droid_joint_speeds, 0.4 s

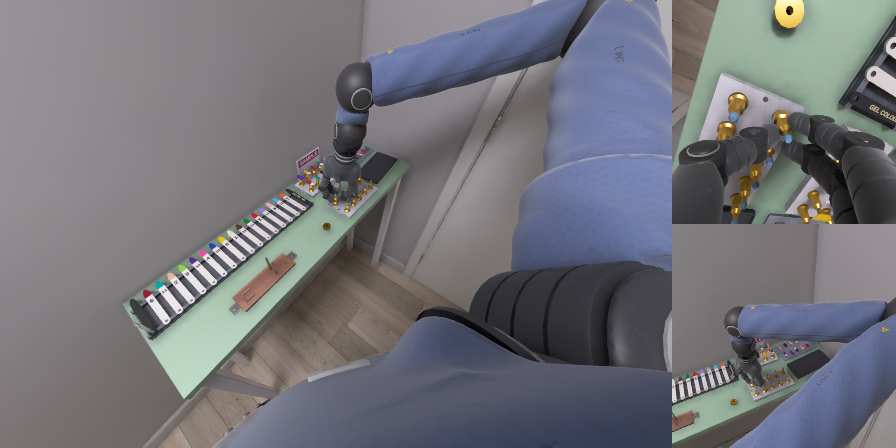R joints 116 53 -118 131 -70 -5 115, 636 -275 47, 22 3 -97, 63 76 17, 3, tips 0 -15 177, 15 13 179, -15 8 177. Torso joints 600. Base. Camera 125 -39 571, 58 -27 -77, -42 -91 0

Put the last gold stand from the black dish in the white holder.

[-0.01, 0.00, 0.00, 0.00, 0.00, -0.01, 0.00, 1.00, 0.000, 0.000, 0.000, 0.000, 0.000, 0.000, 0.000, 0.000, 0.000, 0.000, 0.000, 0.000, 0.000]
